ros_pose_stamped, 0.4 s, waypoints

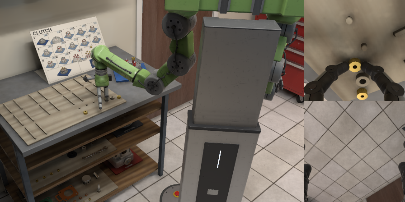R 349 -297 85, 0 0 -100, 0 100 0, 126, tips 18 -74 147, 18 74 147, -18 74 147, -18 -74 147. L 224 554 26, 0 0 -100, 97 25 0, 126, tips 18 102 129, 18 -104 128, -18 -14 148, -18 17 149. Base. Camera -1206 246 976, 83 3 -55, 6 -100 3
right_pose: {position: {x: 0.3492, y: -0.2969, z: 0.0853}, orientation: {x: 0.000, y: -1.000, z: 0.000, w: 0.001}}
right_gripper: {position: 0.1261}
right_thumb: {thumb_x: 0.0184, thumb_y: -0.0738, thumb_z: 0.1467}
right_index: {index_x: 0.0184, index_y: 0.0736, index_z: 0.1467}
right_middle: {middle_x: -0.0184, middle_y: 0.0737, middle_z: 0.1467}
right_ring: {ring_x: -0.0184, ring_y: -0.0736, ring_z: 0.1467}
left_pose: {position: {x: 0.2238, y: 0.5537, z: 0.0262}, orientation: {x: 0.610, y: 0.792, z: 0.002, w: 0.000}}
left_gripper: {position: 0.1261}
left_thumb: {thumb_x: 0.0184, thumb_y: 0.1023, thumb_z: 0.1290}
left_index: {index_x: 0.0184, index_y: -0.1042, index_z: 0.1277}
left_middle: {middle_x: -0.0184, middle_y: -0.0143, middle_z: 0.1477}
left_ring: {ring_x: -0.0184, ring_y: 0.0171, ring_z: 0.1490}
base: {forward: 0.0000, left: 0.0000, turn_left: 0.000}

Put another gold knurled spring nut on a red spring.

right_pose: {position: {x: 0.3490, y: -0.2965, z: 0.0855}, orientation: {x: 0.000, y: -1.000, z: 0.000, w: 0.001}}
left_pose: {position: {x: 0.2234, y: 0.5535, z: 0.0386}, orientation: {x: 0.611, y: 0.792, z: 0.000, w: -0.001}}
left_thumb: {thumb_x: 0.0184, thumb_y: 0.1018, thumb_z: 0.1296}
left_index: {index_x: 0.0184, index_y: -0.1049, index_z: 0.1260}
left_middle: {middle_x: -0.0184, middle_y: -0.0043, middle_z: 0.1442}
left_ring: {ring_x: -0.0184, ring_y: 0.0099, ring_z: 0.1475}
base: {forward: 0.0000, left: 0.0001, turn_left: 0.000}
